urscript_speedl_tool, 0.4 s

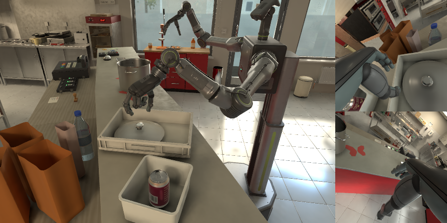R 41 280 1999, 0 100 0, -99 0 14, 114, tips 18 -13 147, 25 124 148, 5 125 149, -15 125 145, -33 123 122. L -116 417 812, -7 100 1, 91 6 40, 58, tips 18 -17 148, 28 -93 149, 8 -93 149, -12 -48 78, -25 -46 70. Camera 607, 0 46 89, 100 0 0

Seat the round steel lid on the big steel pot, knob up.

speedl(in_tool([-0.001, 0.000, 0.000, 0.00, 0.00, 0.00]), a=5) # right
rq_move(0) # right
set_thumb([0.000, 0.000, 0.000]) # right
set_index([0.000, 0.000, 0.000]) # right
set_middle([0.000, 0.000, 0.000]) # right
set_ring([0.000, 0.000, 0.000]) # right
set_little([0.000, 0.000, 0.000]) # right
speedl(in_tool([0.150, 0.035, 0.130, 0.00, 0.07, 0.26]), a=5) # left
rq_move(129) # left
set_thumb([0.000, 0.009, 0.003]) # left
set_index([0.002, -0.005, 0.003]) # left
set_middle([0.000, -0.005, 0.003]) # left
set_ring([0.000, 0.000, 0.005]) # left
set_little([0.000, 0.000, 0.003]) # left
